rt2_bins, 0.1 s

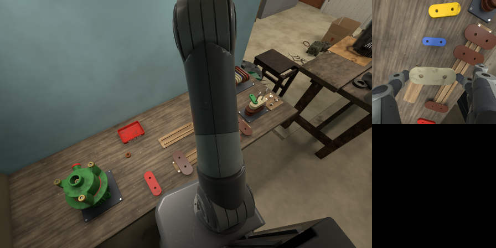R 509 -207 154, -2 -1 -100, -85 -53 2, 109, tips 0 -70 176, 30 102 174, 0 62 178, -30 95 176. Base. Head -23 55. Camera 7 128 853, 53 -22 -82, -39 -92 0

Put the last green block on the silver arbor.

0 129 141 115 129 128 116 98 128 128 128 128 128 128 128 128 128 128 128 128 128 128 128 128 128
